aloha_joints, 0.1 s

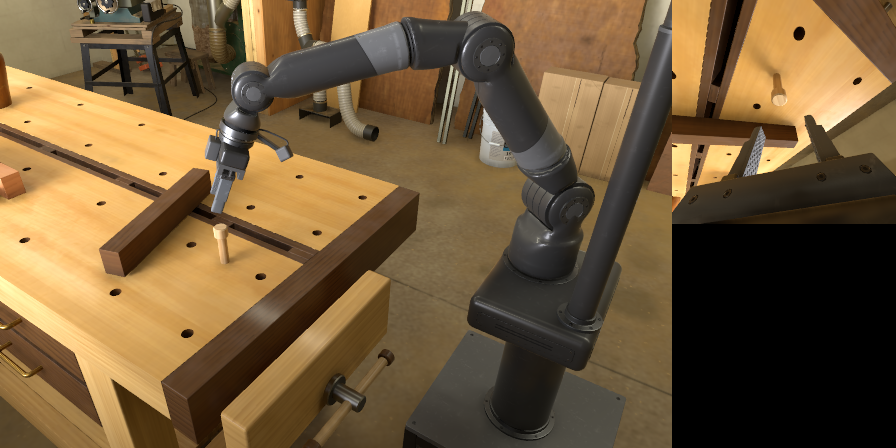R joints -49 31 -5 72 3 55 -2, 552 530 1085, 25 27 -93, -73 69 0, 58. Camera -118 1110 1585, 47 -69 -55, -82 -57 0
[-0.861, 0.536, -0.079, 1.257, 0.058, 0.968, -0.037, 0.52]

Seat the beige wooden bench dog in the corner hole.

[-0.860, 0.534, -0.078, 1.283, 0.058, 0.944, -0.038, 0.50]
